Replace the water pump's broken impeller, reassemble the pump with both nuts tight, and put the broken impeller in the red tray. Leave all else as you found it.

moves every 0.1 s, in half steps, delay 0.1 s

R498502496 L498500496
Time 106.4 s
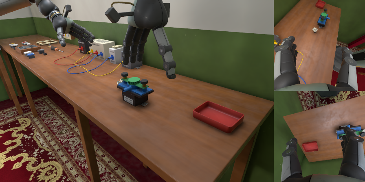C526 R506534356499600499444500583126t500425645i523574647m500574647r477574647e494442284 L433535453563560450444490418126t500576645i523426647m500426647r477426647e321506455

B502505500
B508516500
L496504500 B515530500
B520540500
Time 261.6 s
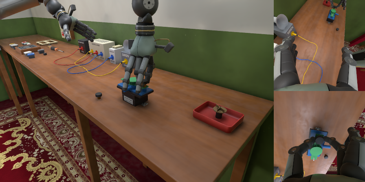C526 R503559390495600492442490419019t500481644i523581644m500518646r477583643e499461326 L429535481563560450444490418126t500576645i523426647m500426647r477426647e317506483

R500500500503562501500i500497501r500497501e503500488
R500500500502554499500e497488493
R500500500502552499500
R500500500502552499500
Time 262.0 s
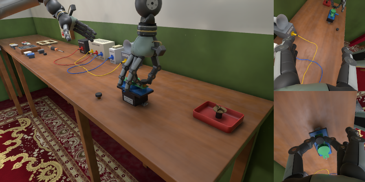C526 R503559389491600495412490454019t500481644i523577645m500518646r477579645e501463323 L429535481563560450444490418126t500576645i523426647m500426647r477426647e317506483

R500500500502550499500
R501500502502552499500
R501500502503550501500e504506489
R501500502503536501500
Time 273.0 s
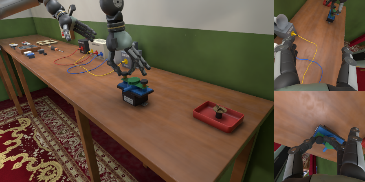C526 R485557410509600498598491481020t500480645i523588641m500518647r477578645e481445347 L429535481563560450444490418126t500576645i523426647m500426647r477426647e317506483

R499502498502604499500t500506498m500487496r500501500
R499502498502604499500t500507498m500485495
R499502498501606502500t500508498m500483494r500499501
R499502498501606502500t500509497m500481493e518528501
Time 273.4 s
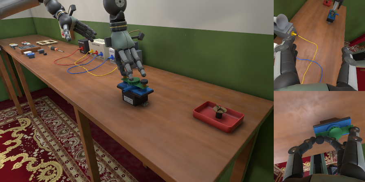C526 R486558409505600492547490412020t500481644i523588641m500519647r477579645e485451348 L429535481563560450444490418126t500576645i523426647m500426647r477426647e317506483

R497502499501606502500t500510496m500479491
R497502499503606501500i500501499
R498502501503606501500m500479492
R496502502503604501500m500480492
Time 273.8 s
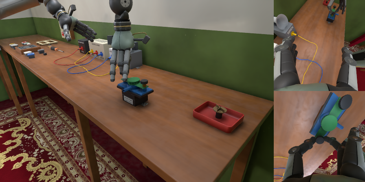C526 R486558409498600491469490405019t500482644i523588641m500519646r477578645e490458346 L429535481563560450444490418126t500576645i523426647m500426647r477426647e317506483

R496502502503604501500e513510484
R497502503503606501500
R497502503503606501500e517518479
R497502503503604501500
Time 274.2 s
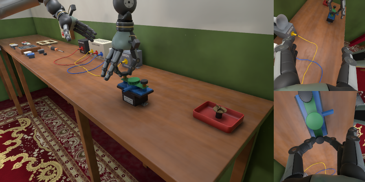C526 R486558409492600495410491456019t500482644i523585643m500519646r477578645e495462341 L429535481563560450444490418126t500576645i523426647m500426647r477426647e317506483

R498502505503606501500e513508479
R500502504503606501500
R500502504504606500500e513514479
R501502506504604500500
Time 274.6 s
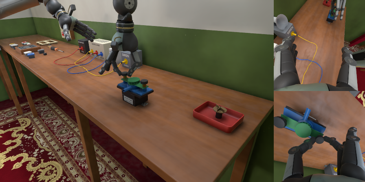C526 R486558408491600501403491524019t500481644i523585643m500518646r477578645e499466336 L429535481563560450444490418126t500576645i523426647m500426647r477426647e317506483

R502502506503606501500e504502489
R502502506503604501500e500496496
R504502505502606499500
R503502503504606498500e495492504
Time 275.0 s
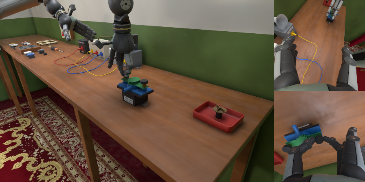C526 R485558409496600508459491591019t500480644i523585643m500517646r477578645e500467333 L429535481563560450444490418126t500576645i523426647m500426647r477426647e317506483

R505502502504602498500t500509497i500503498m500487495e492486508
R505502502502582499500t500503499i500501499m500496499
R504502500503552501500t500501500i500501500m500501500
R504500498502508499500t500500499
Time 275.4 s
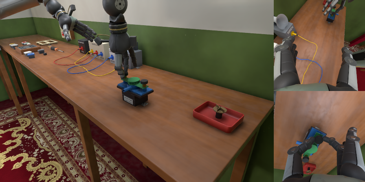C526 R485558409503600508529491595020t500479644i523584643m500516646r477578645e499467334 L429535481563560450444490418126t500576645i523426647m500426647r477426647e317506483

R504500498502468499500t500500499i500502499m500502500e497488497
R504498498500434500500t500500499
R502496499499408498500t500498500i500502499m500504500r500503499
R501498497499398498500t500497500i500502499m500505500
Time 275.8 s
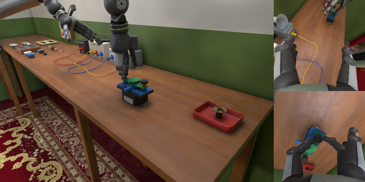C526 R486557409501600509513491599024t500476644i523585642m500518646r477578645e499465333 L429535481563560450444490418126t500576645i523426647m500426647r477426647e317506483

R501500497500398500500m500504500e490480502
R502500499500398500500i500505497m500503500r500506497
R500500500500398500500t500500501i500507495r500511493
R499502498500400500500i500511492m500502500r500515490e483478521
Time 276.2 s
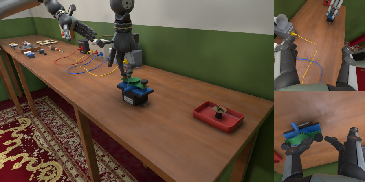C526 R486557409494600507440491579031t500474644i523587641m500522646r477582644e498462333 L429535481563560450444490418126t500576645i523426647m500426647r477426647e317506483

R499502498499398498500i500507495r500513490
R499500498499400498500i500507494r500511492
R499500498500400500500i500505495r500507494
R499502498500400500500e470470531
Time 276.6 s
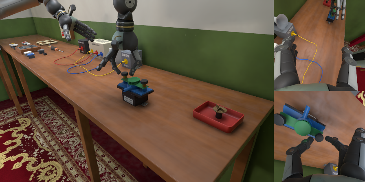C526 R486557409491600501402491515033t500474645i523597634m500524646r477598633e494457338 L429535481563560450444490418126t500576645i523426647m500426647r477426647e317506483

R499502498499398498500i500507493r500502498
R497500499499398498500
R497502499500400500500
R499502498500400500500i500504496e473484523
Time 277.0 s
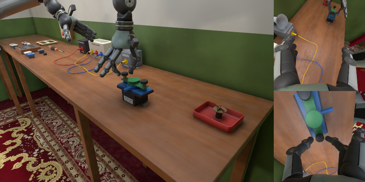C526 R486557410492600495414491450033t500474645i523597634m500524646r477602630e487451345 L429535481563560450444490418126t500576645i523426647m500426647r477426647e317506483

R499502498499400498500i500504496e478490520
R499500498499398498500e485494515
R498500496500398500500i500504496
R498502496500398500500e488490507
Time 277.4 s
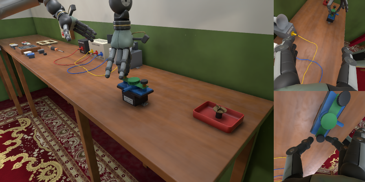C526 R486557410499600490482490402033t500474645i523598633m500524646r477602629e482448349 L429535481563560450444490418126t500576645i523426647m500426647r477426647e317506483

R497502497499398498500e491492504
R497502497499398498500e496494500
R499502498500400500500i500504496
R498504496500400500500e501496493
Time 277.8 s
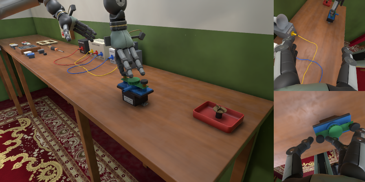C526 R485557410506599492556490418033t500474645i523598633m500524646r477602629e480446349 L429535481563560450444490418126t500576645i523426647m500426647r477426647e317506483

R498504496499398498500t500502500m500499501e506498489
R498504496499398498500t500505500i500505496m500496501e511500484
R500504496500406500500t500505500m500492500
R500504496500442500500t500505500m500494500
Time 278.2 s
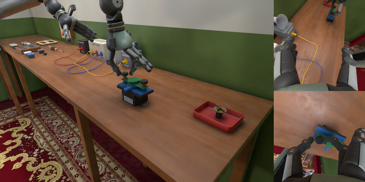C526 R485558410510599498597490480030t500476645i523598633m500524647r477602629e481445346 L429535481563560450444490418126t500576645i523426647m500426647r477426647e317506483

Rt500505500m500494500
R499500498500498500500t500503499m500497499
R499502498500500500500t500506498i500499501m500491497r500497503
R501502497500506500500t500509496i500495504m500486494r500494505
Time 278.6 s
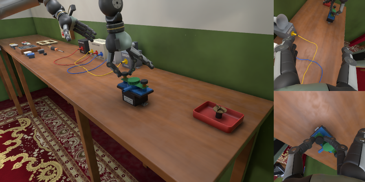C526 R485558410510600501599490505022t500479645i523602630m500518647r477602629e481444345 L429535481563560450444490418126t500576645i523426647m500426647r477426647e317506483

R501500497500542500500i500492506m500486494r500494505
R499500498501582502500t500511496i500493506m500485494r500494505
R499500498501600502500i500493505m500484494r500494505
R499500498501600502500t500512496i500493504m500482493r500493505
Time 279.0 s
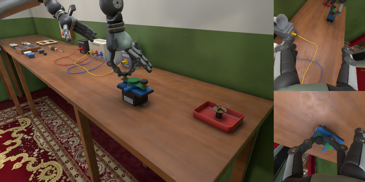C526 R486558410509600497596490474019t500480645i523595636m500517646r477596634e483446346 L429535481563560450444490418126t500576645i523426647m500426647r477426647e317506483

R497500499500602500500t500513496i500493504m500480492r500493505
R497500499500602500500i500493504
R497500499502602499500t500512496i500493504r500495503
R497500499503600501500i500493504r500497502e515524500
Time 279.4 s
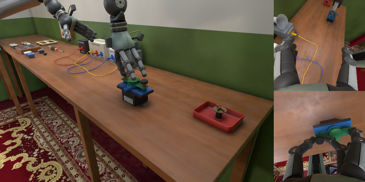C526 R486558409505599491551490414019t500481645i523587641m500518647r477589640e486453348 L429535481563560450444490418126t500576645i523426647m500426647r477426647e317506483

R498500501501600502500
R496500502501602502500i500496502r500498501
R496500502503602501500r500499500
R496500502503600501500e511510486
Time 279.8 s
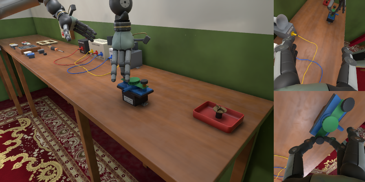C526 R486558409498599490476490403019t500482645i523580644m500518647r477586642e491459347 L429535481563560450444490418126t500576645i523426647m500426647r477426647e317506483

R497500503503600501500r500498501
R497500503502600499500i500499500r500496502
R497500503503602501500e515512480
R498500505503602501500e510500478
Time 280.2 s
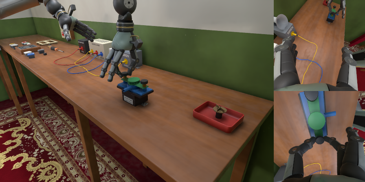C526 R486558408492600494416490447019t500482645i523578645m500518647r477583643e495463342 L429535481563560450444490418126t500576645i523426647m500426647r477426647e317506483

R498500505504602500500r500498501
R498500505504600498500
R501500506502602499500e514516481
R501500506503602501500e504498485
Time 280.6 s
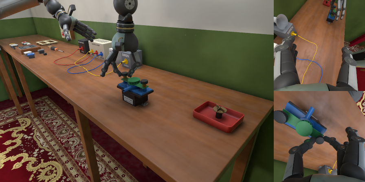C526 R486558408491600501403491520019t500481645i523578645m500518647r477581644e498466336 L429535481563560450444490418126t500576645i523426647m500426647r477426647e317506483

R501500506504602500500
R502500506504600498500e508510488
R503500507502600499500e502498495
R504500505502602499500e497490499
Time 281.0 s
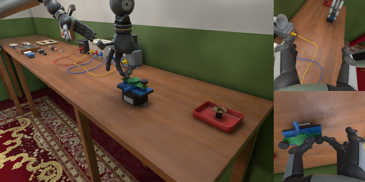C526 R485558408494600507444491583019t500480645i523578645m500517647r477580644e500468333 L429535481563560450444490418126t500576645i523426647m500426647r477426647e317506483

R504500505504602498500e496492502
R505500502504598498500t500510496m500486494r500499500e491484508
R505500502502578499500t500504499m500495499
R504500500502552499500t500501500m500501500r500501500
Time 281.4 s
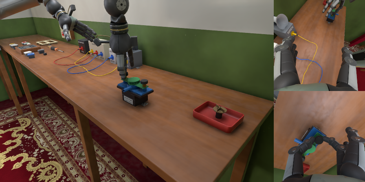C526 R485558409501600509516491598019t500479645i523578645m500516646r477580645e499466334 L429535481563560450444490418126t500576645i523426647m500426647r477426647e317506483

R506498499502508499500t500500499r500501500
R504498498502468499500t500500499m500502500e497488497
R504498498501434497500
R502498499499408498500t500499500m500503500
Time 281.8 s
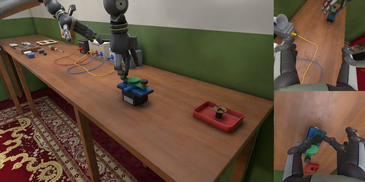C526 R486558409502600509527491596023t500476645i523578645m500517647r477581644e499465334 L429535481563560450444490418126t500576645i523426647m500426647r477426647e317506483

R499498498500398500500t500496500i500508496m500506500r500507496e493482499
R499498498500398500500i500516491m500506500r500512493
R502498499500398500500i500517490r500516489
R499502498500398500500t500500499i500515490r500514490e483478516
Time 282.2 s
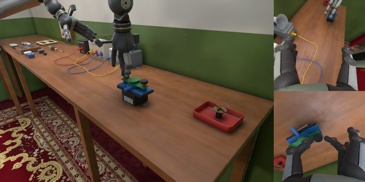C526 R486557409496600508457491590031t500474645i523585642m500522647r477586641e498461333 L429535481563560450444490418126t500576645i523426647m500426647r477426647e317506483

R499502498499400498500t500501500i500510492r500510492
R499500498499398498500t500501500i500507494r500507495
R500500500500398500500
R501502497500400500500r500502498e471474530
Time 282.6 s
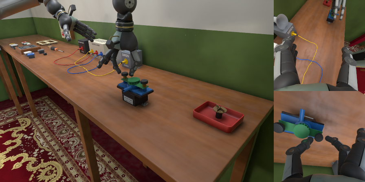C526 R486557410491600503406491533033t500473645i523600631m500524647r477600631e494457337 L429535481563560450444490418126t500576645i523426647m500426647r477426647e317506483

R499502498500398500500r500501499
R499502498499398498500i500501499
R499502498499400498500
R499500498500398500500e474484526
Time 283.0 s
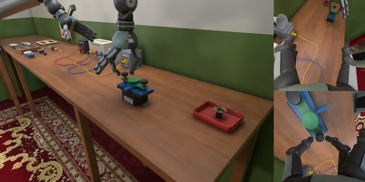C526 R486557410491600496409490459033t500474645i523602629m500524647r477602629e488451343 L429535481563560450444490418126t500576645i523426647m500426647r477426647e317506483

R497500499500400500500
R497502499500400500500e482492519
R498502496499400498500e490498513
R499502498500398500500
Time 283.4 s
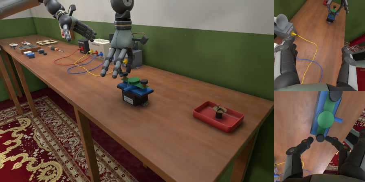C526 R486557410496599491463490408033t500474645i523602629m500524647r477602629e483448348 L429535481563560450444490418126t500576645i523426647m500426647r477426647e317506483

R499502498500398500500e488492507
R497500497500398500500e492492501
R497502497500398500500e497494497
R498502496501400497500e496492495
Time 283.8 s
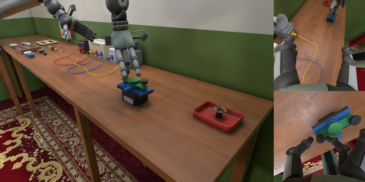C526 R485557410503600491539490408033t500474645i523602629m500524647r477602629e481447349 L429536481563560450444490418126t500576645i523426647m500426647r477426647e317506483

R498504494499398498500e500494491
R498504496500398500500t500502500m500498500e504494489
R498506496500400500500t500505500m500495500
R500504496499408498500t500505500m500495500
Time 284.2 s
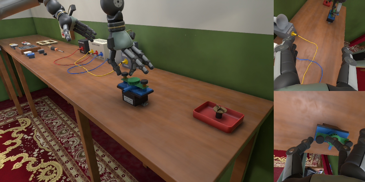C526 R485558410509600496592490461032t500474645i523602629m500524647r477602629e481445347 L429535481563560450444490418126t500576645i523426647m500426647r477426647e317506483

R500502496500442500500t500505500m500495500
R499502498500478500500t500505500m500495500
Rt500505500m500495500
Rt500504499i500499501m500494498r500499501
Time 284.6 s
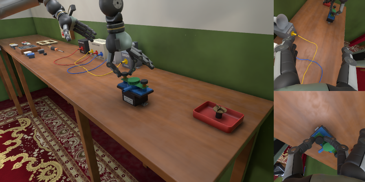C526 R485558410510600500599490505022t500479645i523602629m500519647r477602629e480443346 L429535481563560450444490418126t500576645i523426647m500426647r477426647e317506483

R501500497500508500500t500508497i500497503m500488495r500494505
R501500497501544502500t500512495i500495504m500482492
R499502498503582501500i500494505r500494505
R499502498503598501500t500514495i500494505m500481492r500494505
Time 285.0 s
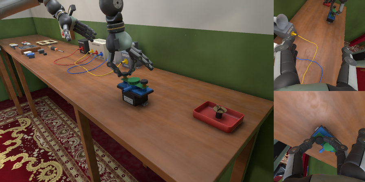C526 R486558410509600499599490492019t500480645i523600631m500517646r477598633e480444346 L429535481563560450444490418126t500576645i523426647m500426647r477426647e317506483

R499500498500600500500i500494505r500493505
R497500499500602500500i500493505m500480492r500493505
R497500499501602502500i500493504r500493504
R497500499501602502500i500493504r500493504
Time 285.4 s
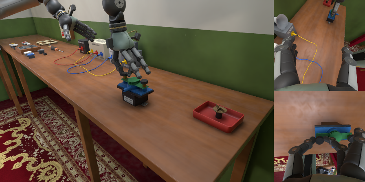C526 R486558410507600493566490426019t500481645i523593637m500518647r477591638e484450348 L429535481563560450444490418126t500576645i523426647m500426647r477426647e317506483

R497500499501600502500i500493504r500494504e513524501
R497500499501602502500i500493504r500494503
R496500502502602499500t500512496i500493504
R496500502502600499500i500493503r500498501
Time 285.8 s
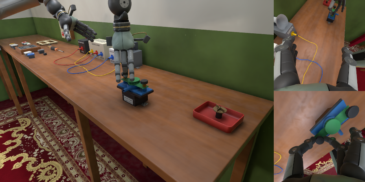C526 R486558409499600490495490401019t500482645i523584642m500518647r477584643e488456347 L429535481563560450444490418126t500576645i523426647m500426647r477426647e317506483

R496500502503598501500t500511496r500497501
R496500502503600501500e521522482
R497500503503602501500e514506481
R497500503503602501500
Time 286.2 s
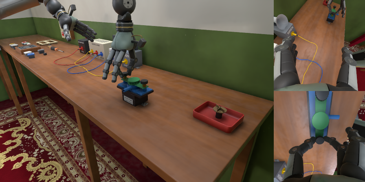C526 R486558409493600493427490432019t500482645i523577645m500518647r477579645e494462343 L429535481563560450444490418126t500576645i523426647m500426647r477426647e317506483

R498500505503600501500
R498500505503600501500e512508477
R499500507504600500500e506498480
R499498507504600498500
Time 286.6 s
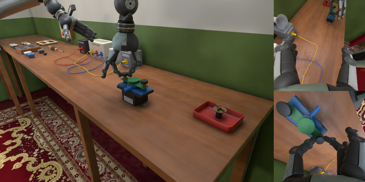C526 R486558408490599499401490503019t500482645i523577645m500518647r477578645e497465338 L429535481563560450444490418126t500576645i523426647m500426647r477426647e317506483

R501500506502602499500
R503500507503602501500e511512484
R502500506504600500500e502494488
R502500506504602498500
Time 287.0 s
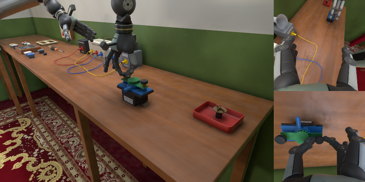C526 R485558408493600505430491571019t500481645i523577645m500517647r477578645e500468334 L429535481563560450444490418126t500576645i523426647m500426647r477426647e317506483

R504500505502602499500e500500500
R506500504502602499500e493486505
R505500502504596498500t500511496m500486494
R505500502504578498500t500504499m500495499e497500508
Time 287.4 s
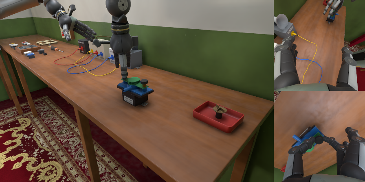C526 R485558409499600508499492600019t500480645i523577645m500516646r477578645e500467333 L429535481563560450444490418126t500576645i523426647m500426647r477426647e317506483

R504500500502550499500t500501500m500501500e492486508
R504498500502510499500t500500499e487472506
R504498498502468499500t500500499m500501500
R504498498501432497500m500501500
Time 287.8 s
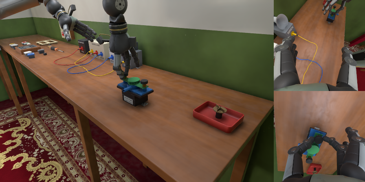C526 R485558409503600509535491593022t500477646i523577645m500517647r477578645e499464334 L429535481563560450444490418126t500576645i523426647m500426647r477426647e317506483

R504498498499408498500t500499500i500503499m500504500r500503499
R502496499499400498500t500496500i500510495m500507500r500510495
R499498498500398500500i500514492r500514492
R499500498500398500500t500497499i500514492r500514492
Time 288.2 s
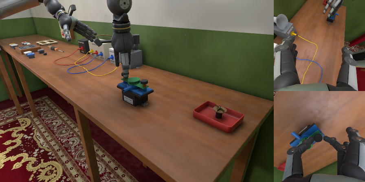C526 R486557409498600509475491596028t500475645i523581644m500520647r477582643e498462333 L429535481563560450444490418126t500576645i523426647m500426647r477426647e317506483

R501502497500398500500t500500499i500512492r500513491e485478515
R499502498499398498500i500509494r500510492
R499500498499400498500t500501500i500508494r500507494
R499500498500400500500i500506495
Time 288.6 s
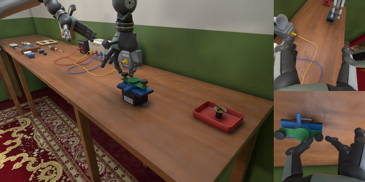C526 R486557409492600505420490559033t500473645i523595635m500524647r477597634e495458336 L429535481563560450444490418126t500576645i523426647m500426647r477426647e317506483

R502502499500398500500e470472531
R500502500499400498500i500502498
R497500499501400497500r500501499
R497502499500398500500
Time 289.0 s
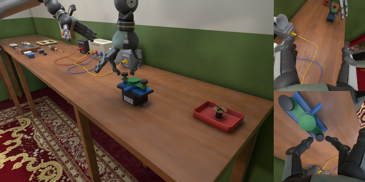C526 R486557410491600497403490478033t500474645i523602630m500524647r477602630e489452342 L429535481563560450444490418126t500576645i523426647m500426647r477426647e317506483

R499502498500400500500e477488527
R499502498500400500500e481492521
R499500498499400498500e484494518
R498500496499398498500
